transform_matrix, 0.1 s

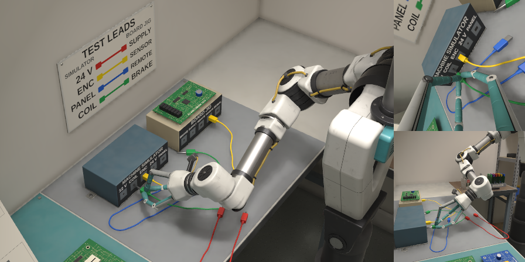R 573 46 49, 79 -1 -62, -62 1 -79, 4, tips 0 0 196, 11 4 199, -12 4 199. Base. Camera -284 1001 1407, 44 -61 -66, -81 -59 1
matrix: -0.013 -0.618 0.786 0.573 -1.000 0.008 -0.010 0.046 0.000 -0.786 -0.618 0.049; gripper: 0.004; thumb: 0.000 0.000 0.196; index: 0.011 0.004 0.199; middle: -0.012 0.004 0.199
base: 0.000 0.000 0.000

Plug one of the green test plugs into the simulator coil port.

matrix: -0.014 -0.618 0.786 0.580 -1.000 0.008 -0.011 0.045 0.000 -0.786 -0.618 0.049; gripper: 0.020; thumb: 0.000 0.011 0.191; index: -0.019 -0.006 0.186; middle: 0.016 -0.009 0.186
